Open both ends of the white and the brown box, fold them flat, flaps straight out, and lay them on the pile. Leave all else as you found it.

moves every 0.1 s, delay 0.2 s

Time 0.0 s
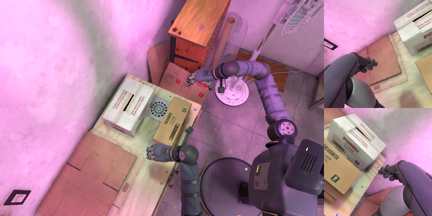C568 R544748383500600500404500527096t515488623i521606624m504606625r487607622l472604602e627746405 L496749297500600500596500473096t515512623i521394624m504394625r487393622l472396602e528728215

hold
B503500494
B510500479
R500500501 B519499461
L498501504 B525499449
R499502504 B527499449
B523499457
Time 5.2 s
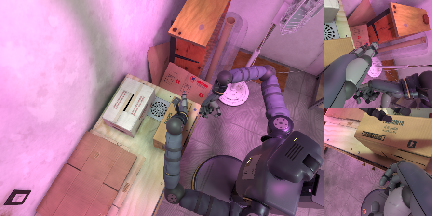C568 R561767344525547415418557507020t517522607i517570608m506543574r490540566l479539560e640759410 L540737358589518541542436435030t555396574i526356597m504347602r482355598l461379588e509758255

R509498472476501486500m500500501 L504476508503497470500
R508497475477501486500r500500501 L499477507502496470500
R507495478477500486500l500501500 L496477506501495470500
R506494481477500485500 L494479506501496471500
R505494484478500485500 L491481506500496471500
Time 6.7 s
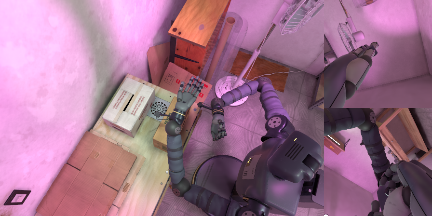C568 R566755323502418443483556419019t517523607i517570607m506544575r490540567l479539560e644781404 L519709370499420560441452435030t555396574i526356597m504347602r482355598l461379588e519781262

R492502511480496484500 L476514506493498471500l499496495
R492504512479496484500e502512493 L479518505493498471500
R491506514479496484500e503511494 L480522505493498471500
R490508515479495484500e503512493 L481525505493499470500
R490510516478495484500 L481527504493499470500
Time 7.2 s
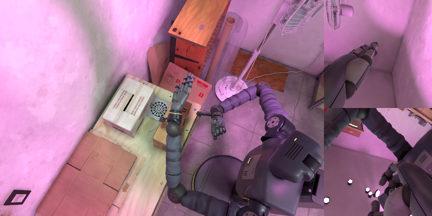C568 R560755331476406477502523403019t517523607i517570607m506544575r490540567l479539560e645788400 L505718374456440567426482436030t555396574i526356597m504347602r482355598l460380589e513775255

R490512517478495485500 L483530504492499470500
R490514518478495485500 L487533504490499471500
R490517518478494486500 L491535503490500471500
R490519519478494486500 L495536502491500471500
R490520519477494486500 L498537502490500471500
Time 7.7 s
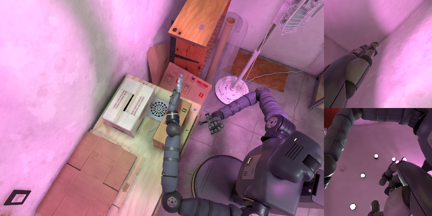C568 R554762341449415511513480403019t517523607i517570607m506544575r490540567l479539560e647795395 L495735376433482572426515434030t555396574i526356597m504347602r482355598l460380588e506751246

R490522518477494487500e503509493 L501536501490500472500
R492525518477494488500e502508493 L505536500490500472500
R492527518477494488500e504509492 L509537498489501472500
R493528517476495489500e505509491 L513537497488502472500
R494530516476495489500 L516536496488502472500
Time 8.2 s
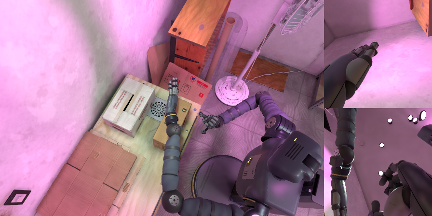C568 R547776353428441535513438423019t517523607i517570607m506544575r490540567l479539560e649801391 L496758377437532571441539429030t555396574i526356597m504347602r482355598l460379588e507743246

R495532516475495490500 L518535495488502472500
R497533515475495490500 L521533493488502472500
R498533514475495491500 L524530492488503473500
R499535512475496492500 L527528490487504473500
R500536512475496492500e505506493 L529527489487504473500
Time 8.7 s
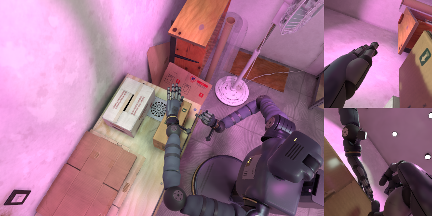C568 R544795362415477547504408461019t517523607i517570607m506544575r490540567l479539560e652805386 L507779373468573561462549421030t555396574i526356597m504347602r482355598l460379588e508734249

R501536512474496492500e505503496 L530526488487504473500
R501531510478497494500 L526522490488503478500
R501517505489499497500 L514511495493502488500
R501504501497500499500
R500500499
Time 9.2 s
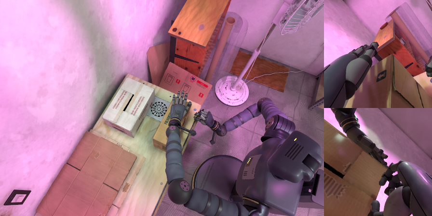C568 R544814368410508544493400503019t517523607i517570607m506544575r490540567l479539560e655808383 L523793367509590543478544413030t555396574i526356597m504347602r482355598l460379588e513725255

hold
hold
R493501504 L500515500
R486503507 L500528500
R484503507 L499528500l500501500
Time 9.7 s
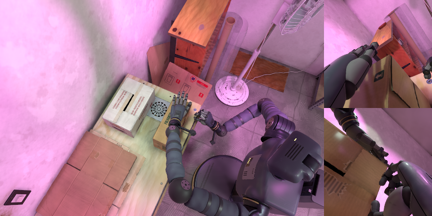C568 R544814368410509544492400504019t517523607i517570607m506544575r490540567l479539560e656808382 L523793367510590542478544413030t555396574i526356597m504347602r482355598l460379588e513725256

R487502506 L498520500
R492501504 L500516499t499499500l500499499
R493501504 L500519499l499499498
R492501505 L500520500t500501501
R492503505 Lt501501502l500500499
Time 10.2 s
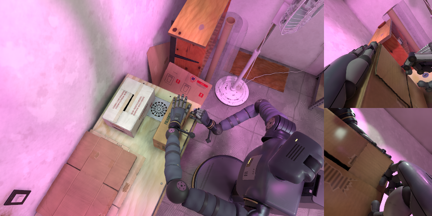C568 R538815371410508544493400504019t517523607i517570607m506544575r490540567l479539560e651810382 L523802367510589544478545413028t555395573i526356597m504347602r482355598l460377585e511735256

R494506504 Ll500500499
R496509503 Lt502502503l500500499
R496510503
R496510503i500499501 L498519501t502503503l500500499
R496511503 Lt502503503l501500499
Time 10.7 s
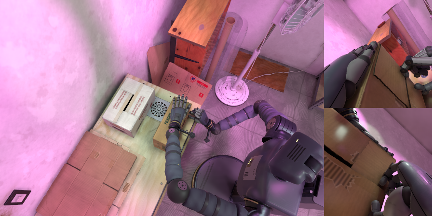C568 R536817372410508544493400503019t517523607i517571607m506544575r490540567l479539560e649811381 L524802367511590543479544413028t555395573i526356597m504347602r482355598l460376584e511734256

R496512503499500498500i500498501 Ll501500498
R496513503499500496500i500497501 Lt502503504l500499497
R497510503498500495500 Ll499499496
R498509503496500492500e504495505 Ll498498496
R499508502494500488500 Ll498498495
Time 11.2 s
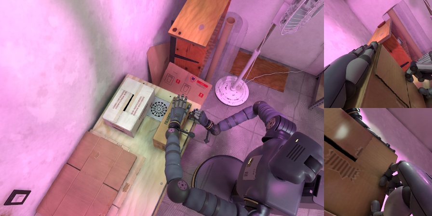C568 R536821371410510543491400504019t517523607i517571607m506544575r490540567l479539560e649812380 L523802367512590543479544413029t555395573i526356597m504347602r482355598l461376584e511734257

R500506501493500485500 Lt502503504l500501501
R502504500492500485500i500499501
R505502499493500486500 Lt502504505l501503506
R508502497495500488500 Ll500502503
R511502495497500493500 Ll500501501
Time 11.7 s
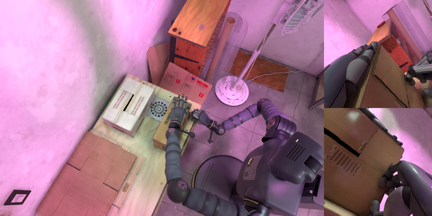C568 R538824371415534541470406515019t517523607i517570608m506544575r490540567l479539560e654808382 L524802367512590543479544413029t555395574i526356597m504347602r482355597l460376582e511734257

R511502495i500501499 Ll501503503
R506502498 Ll500502501
Ll500504504
Ll500501501
Ll500501500
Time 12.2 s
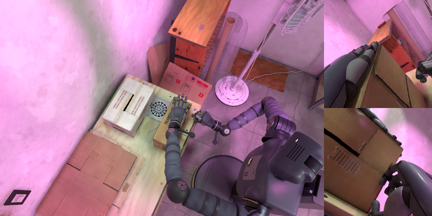C568 R544825368418542540462409518019t517523607i517570608m506544575r490540567l479539560e659805384 L523802367512589543479545413029t556396574i526356597m504347602r482355598l460377585e511735256

R498501501
Ll499501499
R499494501 Ll499501499
R500481501 Ll499501499
R499479502501500504500 Ll499501498
R495488503504500509500 Ll499500497
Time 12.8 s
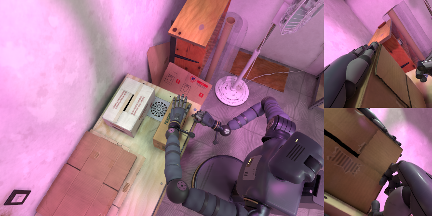C568 R544823368418542540462409518019t517523607i517571608m506544575r490540567l479539560e660805384 L523802367512589544479545413030t556396574i526356597m504347602r482355598l460377585e511735256

R491496505507500513500 Ll499501498
R490500506508500515500 Ll499498496
R490502505507500515500 Ll500500499
R490502505505500512500 Ll501501502
R490501506503500508500 Ll501501504
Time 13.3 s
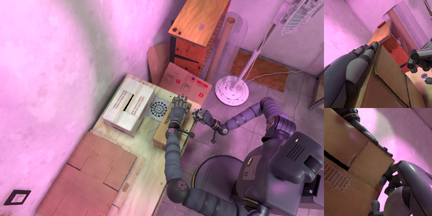C568 R541816369412523543479403509019t517523607i517571608m506544575r490540567l479539560e657807383 L523802367512589543479545413029t556396574i526356597m504347602r482355598l459376581e511734257

R490502506e489502501 Ll501501504
R490502506 Lt501503505
R491502506500500500500 Ll500501502
R493504505 Ll500502502
R495508503 Lt502504505l501502502
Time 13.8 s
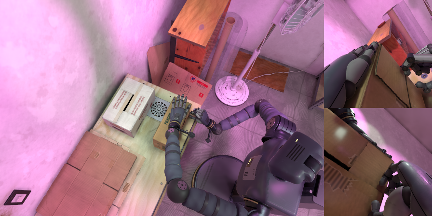C568 R537815371410509543492400504019t517523607i517571608m506544575r490540567l479539560e651810381 L523802367512589543479545413029t556396574i526356597m504347602r482355598l460376583e511734257

R496511503
R496512503 Ll501502502
R496512503i500499501 Lt503504505l500502503
R496511503
R496513503499500497500i500497501 Lt503505505
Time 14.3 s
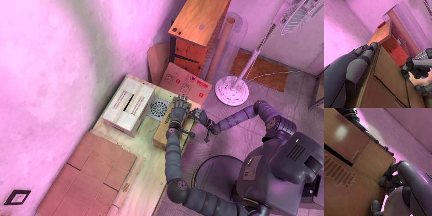C568 R536818372410507543493400503020t517523607i517571607m506544575r490540567l479539560e649811380 L524802367512589543479545413029t555396575i526356597m504347602r482355598l460377584e511735256

R496514504498500495500i500495500 Lt504504504l501502502
R496514504496500492500i501491500 Ll501501501
R497514504494500488500i501488499 Lt504504504l500502502
R498513504493500485500i502485498 Lt504505505
R499513504492501483500i502482497 Lt505505505
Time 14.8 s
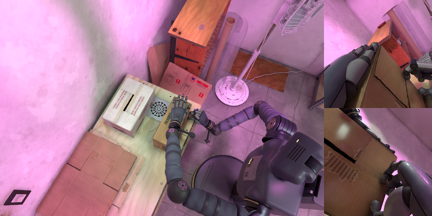C568 R537820371410511543490401505024t517523607i515580609m506544575r490540567l479539560e650812380 L524802367512589543479545413029t555396575i526356597m504347602r482355598l460377585e511735257

R501513503492500483500i503480496
R504513501492500484500i503477495
R508514499494500488500i503475493 Lt506505504
R510516497496500492500i504473492e509494503
R509516498i504471490
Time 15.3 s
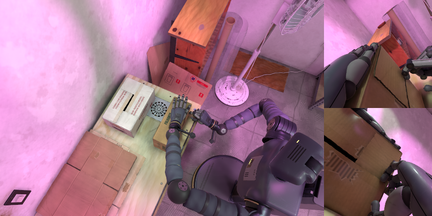C568 R539821370416535541468406515025t517523607i516583611m506544575r490540567l479539560e657807383 L524802367512589543479545413030t555396575i526356597m504347602r482355598l460377585e511735257

Ri505469489 Lt506506504l500502503
Ri505470488
Ri505471488 Lt506505503l500502503
Ri505473488 Lt505504503
Lt503503504
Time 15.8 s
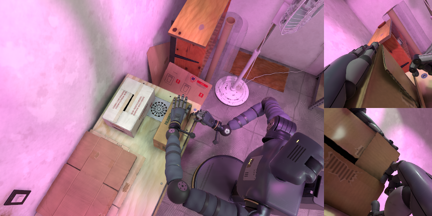C568 R543820368417539540465408517023t517523607i516578609m506544575r490540567l479539560e659805384 L524802367512589543479545413031t557397574i526356597m504347602r482355598l461376584e511735256

R498519503 Lt501503504l498503504
R497511503500499499500t500496500i504479491 Lt503504504
R496494503503499504500i504480492 Lt503504504l500503503
R493487505505500509500i502486495 Lt505505504l500503502
R489487507507501514500i497512507 Lt503504504l500504503
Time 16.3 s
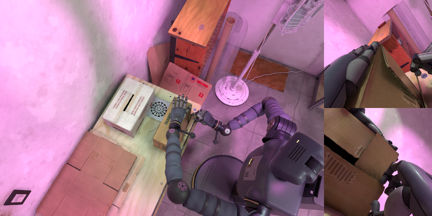C568 R544820368417538540466408517020t517523607i517571606m506544575r490540567l479539560e660805384 L524802367511589544479545413030t557397574i526356597m504347602r482355598l459376585e511735256

R486499507507500514500i496517508 Lt501503504l499503503
R485505507506500513500i497515506 Lt500503505l499502501
R487508507505500510500i499508502 Ll498502501
R493513504 Lt499503505l498502500
R497517503500500501500 Ll499501499
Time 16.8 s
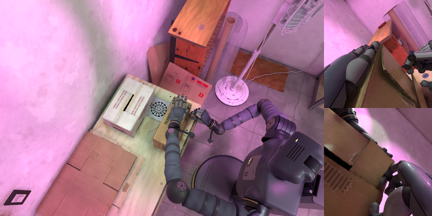C568 R538815371411514543488401506023t517519607i517572607m506544575r490540567l479539560e653810381 L523802367511589544479545413030t558397574i526356597m504347602r482355598l461377586e511735256

R498519502 Lt500503504l499500498
R500515501499500497500 Ll499500498
R505512499496500491500 Lt500503504l499499497
R510509497494500488500i501491499e516491507 Lt499502504l499499496
R512508496493500487500i501488498 Ll499498495
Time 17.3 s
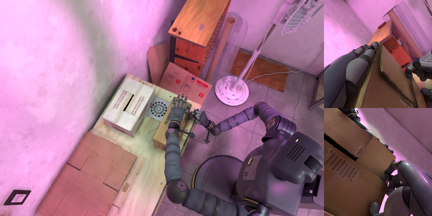C568 R537821371410508544492400504029t517519607i516582608m506544575r490540567l479539560e651813379 L523802367512589544479545413030t556396574i526356597m504347602r482355598l460377585e511735256

R512508495493500486500i501487498 Ll499498495
R512509495494500486500i501484496 Ll500500499
R512511495494500488500i502482495 Ll501501503
R512513495495500490500i502480494 Ll501502504
R511514496497499493500i503478493 Lt499503505
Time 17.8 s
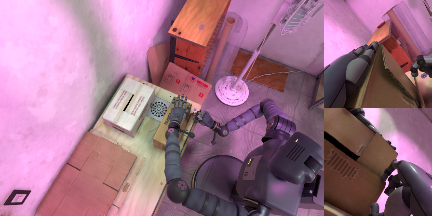C568 R543822368415532542471405514030t517519607i515585610m506544575r490540567l479539560e659807382 L523802367512589543479545413029t556396574i526356597m504347602r482355597l459374580e511734257

R510516497498499496500i503477493 Ll500501501
R508516498498500497500i503477492 Ll500501502
R504514499i503476492 Lt498502505
Ri504476492 Ll500502503
Ri504478492 Ll500503504
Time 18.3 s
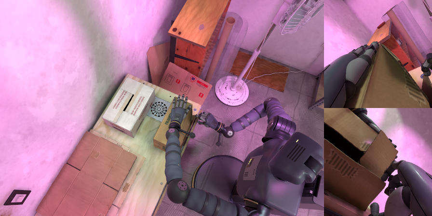C568 R549824365417540540464408517029t517519607i515582608m506544575r490540567l479539560e664805382 L524802367512589543479545413030t556396574i526356597m504347602r483355597l460375582e511735257

Ri503480493
Ll501503503
Ri502488497 Ll501503504
Ri501491499 Lt501503504
R499511500499500497500i501492500 Ll501503503
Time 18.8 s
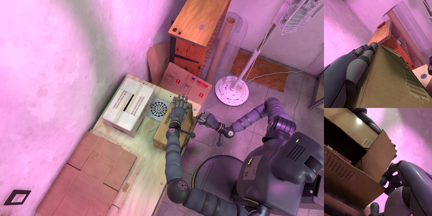C568 R550825365418541540464409518021t517519607i518568603m506544575r490540567l479539560e664805382 L524802367512589543479545413029t554396575i526356597m504347602r482355598l459376584e511735256

R503517498497500492500i500494501 Lt502503504
R506521497495499488500i500495501 Ll501503503
R507522497493499487500i500496500 Ll501502502
R506524498493500486500i500496500 Lt503504504
R504525499493500485500i500495499
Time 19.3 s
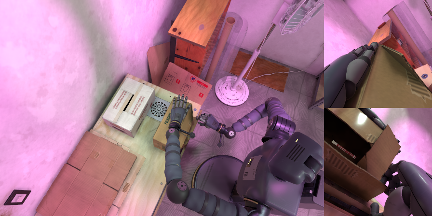C568 R551829364421549538456413521022t517519607i517569606m506544575r490540567l479539560e665804382 L524802367511589544479545413029t555396575i526356597m504347602r482355598l460378586e511735256

R502526500492500484500i500495499 Lt503504504l501501501
R501525501492500484500 Ll500502500
R501521502493499485500
R503514505i499498502 Lt502503504l499501499
R505510508i499499502
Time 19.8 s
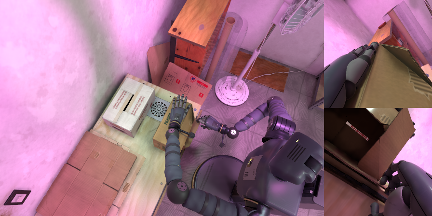C568 R555839363436570531437429531023t517519607i517571606m506544574r490540567l479539560e667802384 L523802367511589544479545413030t556396574i526356597m504347602r482355598l461377586e511735256

R507510510499500497500 Lt501503504l498499498
R508509512i499498502 Lt502504504
R511508514 Lt503504504l500502502
R516505511 Ll500500501
R522497499 Ll501501503
